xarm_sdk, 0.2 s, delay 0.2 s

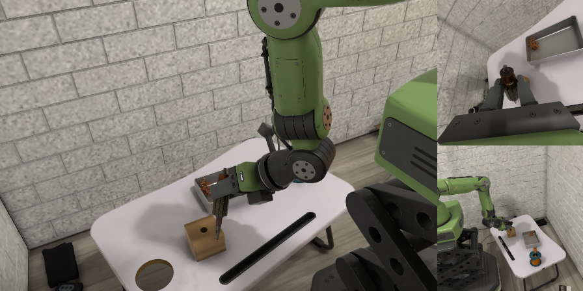R 406 241 413, 64 45 -63, 15 -87 -48, 32. Camera -114 444 900, 78 -30 -56, -40 -91 -7
arm.set_servo_cartesian([406.0, 241.0, 412.7, -142.6, -38.1, -15.6])
arm.set_gripper_position(289)

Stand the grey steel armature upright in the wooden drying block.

arm.set_servo_cartesian([408.7, 282.1, 436.1, -167.9, -63.1, 14.1])
arm.set_gripper_position(0)
